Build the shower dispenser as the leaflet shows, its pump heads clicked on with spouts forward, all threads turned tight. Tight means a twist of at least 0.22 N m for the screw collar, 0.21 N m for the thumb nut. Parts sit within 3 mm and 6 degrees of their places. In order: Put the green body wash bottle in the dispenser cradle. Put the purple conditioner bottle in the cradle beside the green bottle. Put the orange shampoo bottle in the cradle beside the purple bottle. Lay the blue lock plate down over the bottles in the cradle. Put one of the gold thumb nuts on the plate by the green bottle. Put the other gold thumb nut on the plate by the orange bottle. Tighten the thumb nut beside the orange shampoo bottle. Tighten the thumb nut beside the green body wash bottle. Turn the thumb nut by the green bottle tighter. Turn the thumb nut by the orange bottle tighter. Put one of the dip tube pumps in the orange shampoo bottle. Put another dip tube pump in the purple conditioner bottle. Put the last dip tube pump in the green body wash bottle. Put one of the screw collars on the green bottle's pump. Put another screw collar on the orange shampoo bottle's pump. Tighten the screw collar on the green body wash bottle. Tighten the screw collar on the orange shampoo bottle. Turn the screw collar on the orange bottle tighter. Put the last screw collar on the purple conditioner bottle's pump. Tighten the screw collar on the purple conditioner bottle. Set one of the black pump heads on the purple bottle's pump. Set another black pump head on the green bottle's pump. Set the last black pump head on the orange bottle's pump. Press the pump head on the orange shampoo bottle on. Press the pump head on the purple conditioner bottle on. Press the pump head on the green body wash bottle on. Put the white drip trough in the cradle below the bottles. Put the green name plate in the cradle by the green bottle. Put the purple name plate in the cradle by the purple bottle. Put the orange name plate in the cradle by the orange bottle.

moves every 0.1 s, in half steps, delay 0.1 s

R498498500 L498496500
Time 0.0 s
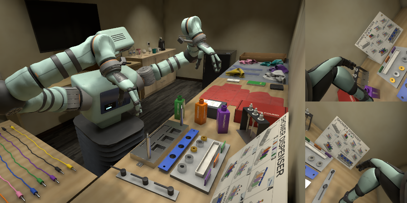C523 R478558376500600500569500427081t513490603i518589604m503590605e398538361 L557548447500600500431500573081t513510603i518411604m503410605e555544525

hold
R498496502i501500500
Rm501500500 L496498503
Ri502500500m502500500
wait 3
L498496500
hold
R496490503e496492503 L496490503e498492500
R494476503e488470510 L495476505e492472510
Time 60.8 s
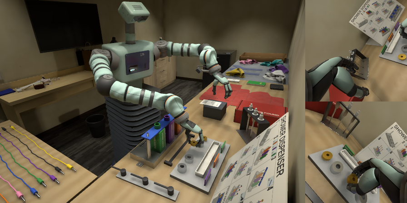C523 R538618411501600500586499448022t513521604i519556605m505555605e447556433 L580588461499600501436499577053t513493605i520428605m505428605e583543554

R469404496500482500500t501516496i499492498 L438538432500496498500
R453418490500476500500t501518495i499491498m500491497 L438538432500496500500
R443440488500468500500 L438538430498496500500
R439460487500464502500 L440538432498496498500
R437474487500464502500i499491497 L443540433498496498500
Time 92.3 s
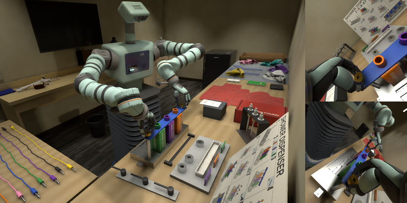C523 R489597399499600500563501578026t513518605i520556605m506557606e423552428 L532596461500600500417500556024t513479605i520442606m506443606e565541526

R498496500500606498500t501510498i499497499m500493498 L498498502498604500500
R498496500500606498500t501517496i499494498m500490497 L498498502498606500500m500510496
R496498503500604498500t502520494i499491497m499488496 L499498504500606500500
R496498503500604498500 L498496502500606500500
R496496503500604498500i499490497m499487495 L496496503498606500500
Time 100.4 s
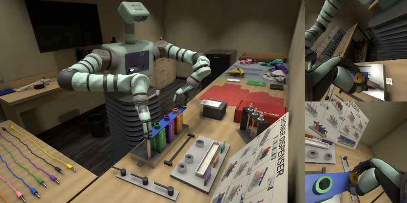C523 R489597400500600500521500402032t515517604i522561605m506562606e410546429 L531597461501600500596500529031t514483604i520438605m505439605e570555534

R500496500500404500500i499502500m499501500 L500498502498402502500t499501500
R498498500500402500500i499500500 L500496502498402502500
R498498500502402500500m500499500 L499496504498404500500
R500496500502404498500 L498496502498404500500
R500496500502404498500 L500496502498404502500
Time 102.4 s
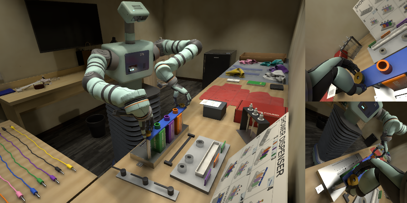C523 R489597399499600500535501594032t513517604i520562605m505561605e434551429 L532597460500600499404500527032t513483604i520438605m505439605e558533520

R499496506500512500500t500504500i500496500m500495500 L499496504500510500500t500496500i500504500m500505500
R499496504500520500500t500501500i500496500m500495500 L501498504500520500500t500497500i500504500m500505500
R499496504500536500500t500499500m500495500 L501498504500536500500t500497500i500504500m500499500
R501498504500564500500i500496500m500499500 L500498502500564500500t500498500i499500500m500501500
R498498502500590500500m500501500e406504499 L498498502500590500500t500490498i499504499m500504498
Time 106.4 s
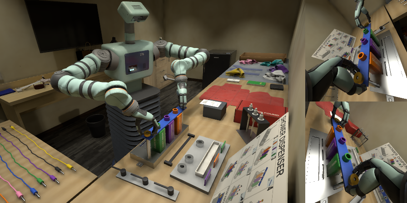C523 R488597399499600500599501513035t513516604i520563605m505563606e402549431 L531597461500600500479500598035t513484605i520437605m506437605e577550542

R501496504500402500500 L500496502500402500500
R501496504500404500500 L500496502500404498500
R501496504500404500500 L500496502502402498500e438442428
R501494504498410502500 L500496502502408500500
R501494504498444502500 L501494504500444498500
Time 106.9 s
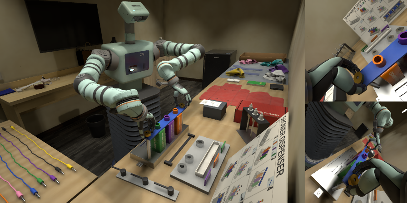C523 R489597399501600501549499587035t513516604i520563605m505563606e425553429 L532597460499600499409500542035t513484605i520437605m506437605e564540524

R501494504498480502500 L499494504500480498500
R499496506
hold
R499496504t499503500i500498500m500497500 Lt500497500i500502500m500503500
R501496504498504502500t499505500i500495500m500494500 L500496502500502500500t500495500i500504500m500505500
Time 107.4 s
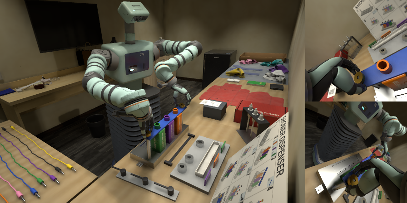C523 R489597399500600500534500594035t513516604i520563605m505563606e434551429 L531597461500600499403501526035t513484605i520437605m506437605e559535520

Rt500505500 L500498502500504500500t500495500i500504500m500505500
R499496504500506500500t500499500i500495500m500494500 L501498504500508500500t500495500i500504500m500505500
R499496504500510500500t500499500i500495500m500494500 L501496504500512500500t500496500i500504500m499500500
R499496504500520500500m500499500 L499496504500520500500t499500500i500499500m500501500
R499496504500536500500i500495500 L499498504500536500500t500493498i500503499m500504498
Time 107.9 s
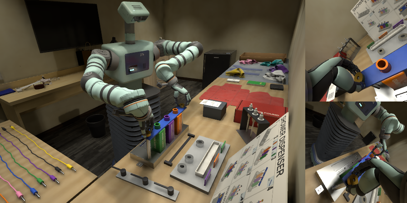C523 R489597399499600500541500591027t512517605i520556605m505556606e433551429 L532597460500600500406500534025t513479605i520442605m505441606e560536521

R498498502500566500500i500495500 L499498504500564502500t501486496i499506498m500508497
R496498503498592498500t500505500i500499500m500496499e404504498 L499498504500590502500t500490497i499505499m500506498
R498496502498602498500t501512497i499496498m500492497 L501496504500602500500t500489497i499505499m500507498
R498496500500606498500t502519495i498492497m499489496 L501498504498604498500t500488497i499506499m500508498
R498496500500606498500t502519494i498491497m499488495 L500498502498604500500t500486496i499508498m499509497
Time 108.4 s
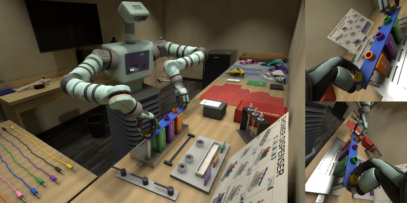C523 R489597400498600500592502538022t513521604i520554605m506557606e412552429 L531597461500600501454499589022t514477604i520442605m506442605e572547534

R498496500500604498500m499487495 L500498502500606500500t500484495i499508498m499509497
R496496501500604498500 L500498502500606502500t500483495i499509498m500510497
R496496503498606498500t500516495 L500496502500604502500i499508498
R496496503498606498500i499490497 L500496502498604502500
R496496503500606498500 L498498502498604502500
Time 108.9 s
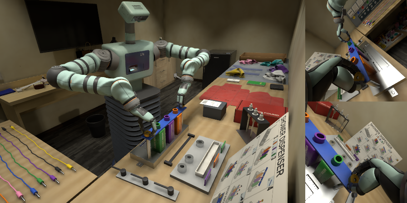C523 R489597400499600501582501443021t513523604i520555605m505557606e398544431 L532597461501600500550499587021t514476604i520443605m505443605e578551545

R494496503500606498500 L498496502500604502500
R494496503498606500500 L496496503500604500500
R494496503498606502500 L496496503500606500500t498484494
R495496505498606502500e592494489 L496496503502606500500
R495496505498606502500 L494496503502604500500
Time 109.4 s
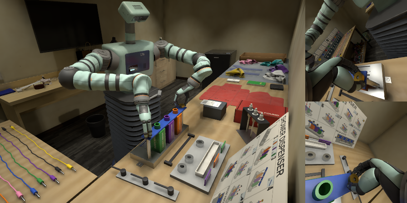C523 R489597399501600501496501400021t515523604i521555605m505557606e412544428 L532597461500600499600500504021t514476604i520443605m506443605e570555533

R495494505498598502500t498515496 L494496503500598500500
R495494507498560500500 L494494503500562500500
R497494507498520500500
Rt496516495 L495494505500504498500
hold
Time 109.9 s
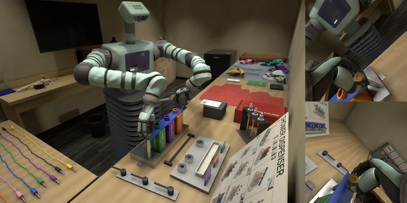C523 R489597399501600499443500418021t515522604i521555605m505556606e428540428 L532597460499600499586501450021t514477604i520443605m506443605e556551519

Rt497512497i498492498m500490497 Lt498487497i499506499m500507498
R495494507500494502500t499504499i499497499m500497499 L495496505500494500500t499496499i500502500m500502499
R495494507500482502500t500499500i500501500m500501500 L495496505502482500500t500501500i500499500m500499500
R497496507502450500500t500499500i500501500 L497496505502450498500t500501500i500498500m500498500
R497496507502418500500t500498500i500501500m500502500 L497496505500420500500t500501500i500497500m500498500
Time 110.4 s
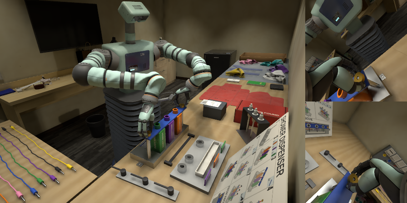C523 R489597399500600500452500412024t516521604i521557606m505558606e427541428 L532597460500600500591500459025t513480604i520443605m506442605e557551520

R499496504500404500500t500498500i500501500m500502500 L499496504500408500500t501501500i500497500m500497500
R501496504498402500500t499494500i500505499m500506499 L501496504500404500500t501502500i500497500m500496500
R501496504498400500500t498496500i499505499 L501498504498404502500t501502499
R500494502500406500500i499504499 L501498504498404502500
R498494500500442498500t498499500i499502500m500501500 L501498504500404502500t500501500i500499500m500499500
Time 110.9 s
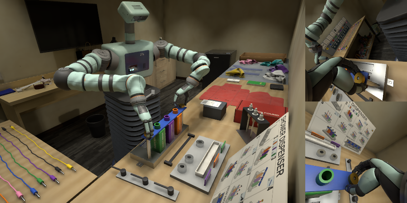C523 R489597400500600500539500408035t514516604i521563605m505563605e406545429 L532597461501600500589499545032t514483604i520439605m506438605e572555537

Ri499500500 L498496502498404502500t499501501i500499500
Ri500499500 L500496502498406500500i500499500
R502496502500500500500 L500498502500406502500
R500496502 L498496502498404502500i500499500
L500494502498410500500
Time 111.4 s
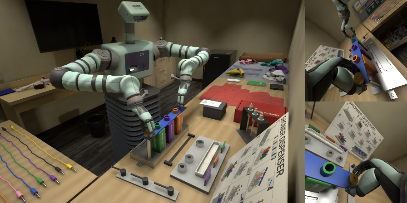C523 R489597400500600500554500416036t513515604i520563605m505564606e402545430 L532597461500600501519500598034t513484605i520438605m506437605e579549545

L500494500498444500500
hold
hold
hold
hold
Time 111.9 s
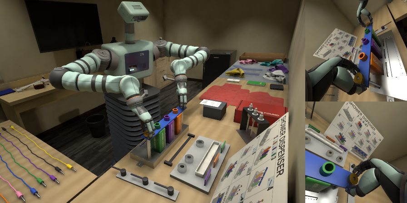C523 R489597399500600500554500416036t513515604i520563605m505564606e402545430 L531597460500600499485501599035t513484605i520437605m506437605e577547541

R500496502500502500500t500502500i500498500m500497500 Lt500497500i500502500m500503500
R498498502500504500500t500505500i500496500m500494500 L500498502500504500500t500494500i500505500m500505500
R499498504500506500500i500496500 L500498502500508500500m500505500
R501496504500510500500t500504500i500496500m500494499 L501496504500510500500t500495500i500504500m500505500
R501496504498520500500t500504500i500496500m500499499 L501496504500520498500t499500500i500504500m500505500
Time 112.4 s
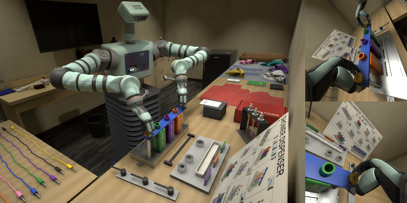C523 R488597399501600500551500414028t513519604i520560605m505559606e402545430 L531597460500600499489500599026t513480605i520441605m506441605e577547542

R501496504498534500500i500496500e525498493 L500498502500536498500i500504500m500500499
R501496504500556500500t500501500i500501500 L501498504500566500500i500504500m500500499
R501496504500576500500t500506499i499497500m500495499 L499498506502594502500t500492499i500501500m499503499
R499496504500586500500t501512497i498494499m500492498 L501498504500604500500t501485496i499505498m499508498
R499496504500586500500t502519494i498490498m499489497 L500498502498606500500t502479493i498509497m499512496
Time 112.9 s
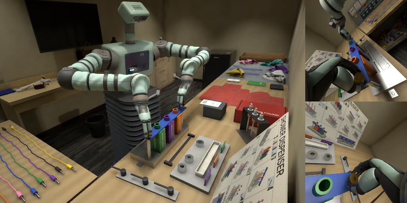C523 R489597399501600500502500400024t513522604i520559606m506559605e411545428 L532597461501600501547499588024t513479605i520442606m505442605e579548545

R499496504498586502500i499490497 L499496504500608500500t501480493i498511496
R498496502498580502500t501518494i499489497m499489496 L497496505500608500500
R498494502498550500500 L497496505498608502500t496488497i499508498m501508498
Rt500516495i498492498m500491497 L496496503500610500500t493487496i500508498m501508497
Rt499513497i498493499m500492498 L496494503500610498500t492485495i500509498m501509497
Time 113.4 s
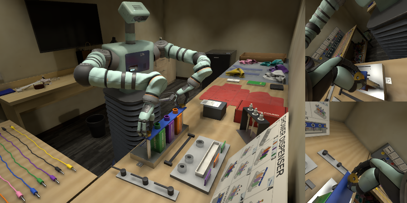C523 R489597399500600499443499418022t514523604i521557605m505557605e428541428 L532597461499600500600501506020t518476604i519443605m504444605e570553533

Ri499493498 L496494503500600498500t493482494i499509498m500510496
Rt500515496i499492498m500491497 L496496503500562498500
R497496505t500517494i499491497m500490496 L496494503500522498500t492482494
Rt500520493i498491497m500490496
Lt489482493
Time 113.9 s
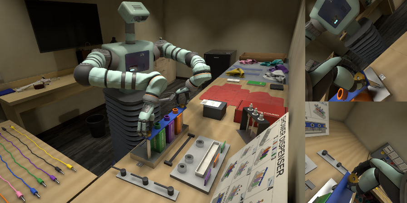C523 R489597399500600499443499418022t513523604i521557605m505557605e429541428 L532597460499600500587501450019t519477604i520444605m504445605e556550519

Rt500514496i499493498m500492497 Lt494487496i500506498m501507497
R497496505500498500500t500505499i500497500m500497499 L496496503500498498500t497495499i500502499m500502499
R497496505502492500500t500499500i501500500m500501500 L496496503500492498500t500501500i500499500m500499500
R498496502500480500500t500498500i500501500 L497496505500480498500t499501500e508516511
R498496502500464500500t499498500i500502500m500502500 L499496504500464498500t499502500i500498500m500498500
R499498504502438500500t499498500i500502500m500502500 L499496504500438500500t499502500i500497500m500497500
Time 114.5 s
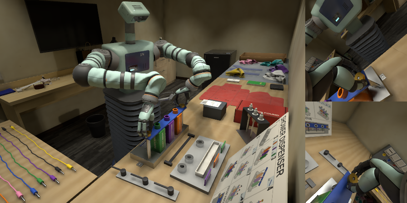C523 R489597399500600499449499414025t514521605i521558605m505558606e427542428 L532597460499600500590500457023t520479604i520443605m504444605e557552520

R499498504502414500500t499495500i500505500m500505500 L501496504500414500500t498505500i500494500m500494500
R498496502500404498500t499495500i499503500 L501498504500404500500t495505500i500496500
R498496502500402498500 L501498504500402500500t495504500i500497500m501496500
R499496504500402500500t499499500 L500496502498402500500t496501500
R500496502500402500500e443490513 L500496502498402500500
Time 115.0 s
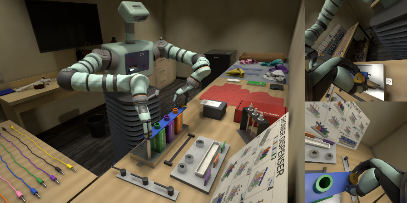C523 R488597400500600501524501403035t513516605i520563606m505563606e408546429 L532597461501600500595499532034t516484605i520438605m504438605e571557536

R500496500500402498500 L501498504498404502500t498500500
R500496500500402498500 L501498504498404502500
R500496500502402498500 L498496502498404502500
R500494500502410498500 L498496500498410500500
R500494502500444498500 L500496500498442500500
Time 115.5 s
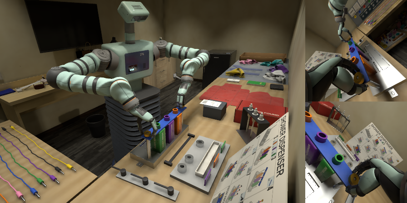C523 R488597400499600500592501462035t513516605i520563606m505564606e398545432 L532597461500600500531500595035t513485605i520437605m505437605e578551545

R500496502500480498500
hold
R501496504 L501496504500500500500
hold
hold
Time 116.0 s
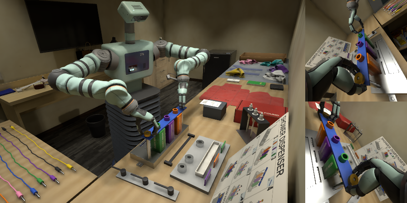C523 R489597399500600501599500486035t513516605i520563606m505564606e399547431 L532597460500600499505501600035t513485605i520437605m505437605e578550544

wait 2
R500498502 L499500504
hold
R500496502
L500496502
hold
Rt500506500i500494500m500494500 Lt500495500i500504500m500505500
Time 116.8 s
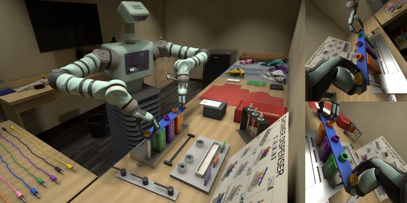C523 R489597399500600501599500486035t513516605i520563606m505564606e399547431 L531597460500600499506501600035t513485605i520437605m505437605e578551544

hold
Ri500494500m500494500 Lt500495500
Rt500505500i500494500m500494500 Lt500495500i500504500m500505500
Rt500505499i500496499m500497499 Lt500495500m500505500
Rt502517495i499491497m500492496 Lt500501500i500504500m501500500
Rt503528489i498486495m499487494 Lt500499499i500499500m500501499
Rt504531487i497484495m499485494 Lt501487496i499504499m500506497
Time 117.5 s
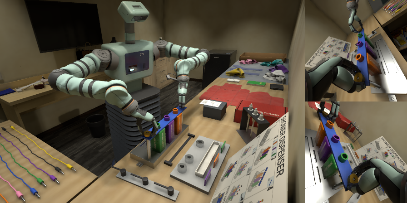C523 R489597399500600501599500486022t513523604i521557605m505557605e399547431 L531597460500600499506501600025t513480605i520443605m506442605e578551544

Ri497483494m499485494 Lt502474491i498509497m499512495
Rt504530487i497482494 Lt503467487i498515496m499516494
Li498514496
L502496502
R500496502500504500500 L502496502500504500500m500516493
R501496504500508500500 L502496502500508500500
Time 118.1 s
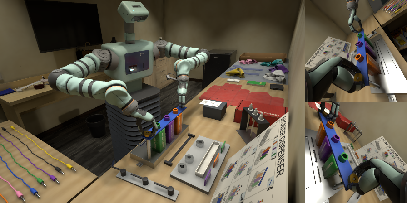C523 R489597399500600501599500486021t512523604i520557605m504556605e399547431 L531597460500600499506501600020t513477604i519445605m505443605e578551544

R501496504498520500500 L502498502500518500500
R500496502500534500500 L502498502500534500500
R498496502500552500500 L500496502500554500500
R498496502500572500500 L500498502500572500500e498514500
R500496502500562500500 L500496502498562500500t498470487i499514495m500514494
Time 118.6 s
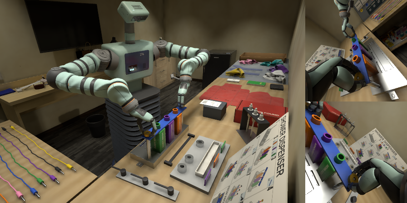C523 R489597399500600500592500460020t512523604i520557605m504556605e398544432 L532597460500600500533500595019t517477604i519445605m505445605e578551545

R500494502500530500500 L498496502498530500500t494471487
R498494502500508500500 L496496503500508500500
Lt490472487m500512495
hold
R498496502500504500500 L496496503500506500500t489472487
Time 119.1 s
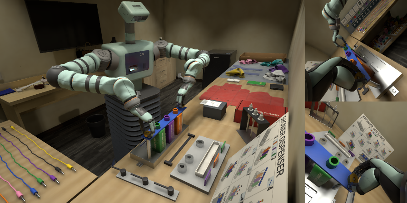C523 R489597399500600500577500436020t512523604i520557605m504555605e399543431 L532597460499600500557501582018t522475604i519444605m505446604e578553545

R498496502500512500500 L496496503500512500500
R498496502500516500500 L496496503500516500500t488472487
R498496502498516500500 L498496502500518500500
R498494502498516500500 L498496502500520498500t487471487
R498494502500518500500 L498496502498520498500
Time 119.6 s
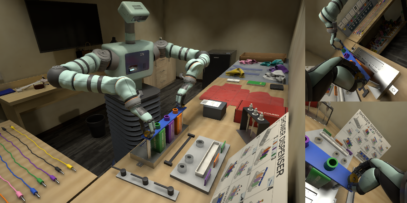C523 R489597399500600500570500428020t512523604i520557605m504555605e399543431 L532597460499600500565501576018t521476604i520445605m505446605e577554544

R498496502500518500500 L498496502498518500500t486471486i499513495
R498496502500516500500 L498496502500518500500
R498496502500512500500 L498496502500516500500t485471486
hold
hold
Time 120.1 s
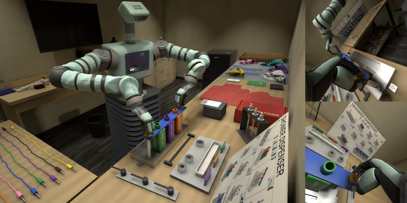C523 R489597399500600500558500419020t512523604i520557606m504555605e401544431 L532597460499600499576501565018t520476604i520445605m505446605e576555543

Rt503530487
Lt486471486i498510497
R498496502500504500500 L502498500500506500500
R498496502500512500500 L502498500500512498500
R498496502500516500500 L502498500500518498500
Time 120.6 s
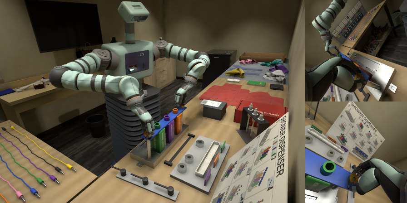C523 R489597399500600500557500418020t512523604i520557606m504555605e401544431 L531597461499600499577501564018t519476604i521446604m504444605e576555542

R498496502500516500500 L500498500500520500500
R498496502500516500500 L502496500500518500500
R500496502500518500500 L503496495500518498500t499472487i498509496m499515493
R500496500500518500500 L505496493500518498500
R498496500500516500500 L503496493500518500500
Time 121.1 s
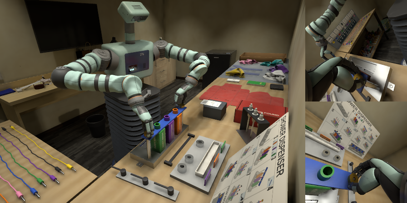C523 R489597399501600500543499410020t512524604i520557606m504556605e404545430 L531597461499600499586501550015t519474604i520449604m505444605e574556540

R498496502500512500500 L503496495500514500500t495475488i498509497
hold
R498496500500502500500 Lt492477490i498510497m501514494
hold
Lt491477489
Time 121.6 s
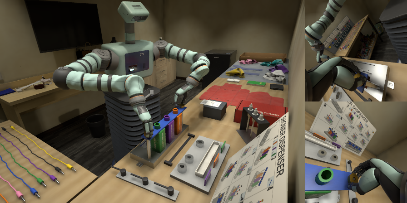C523 R489597399501600499534499406020t512524604i520557606m504556605e406545429 L531597461499600499591501541012t523471603i519448604m505445605e573556538

R498496500500504500500 Lt495488496i499505498m500507497
R498496500500512500500 Lt500499500i500500499m499500500
R498496500500516500500t503529487i498481493m501486494 Lt500501500i500499500m499499500
R498496500500516500500 Lt499501500i500499500m499499500
R498496502500516500500 Lt498501500i500499500m499498500
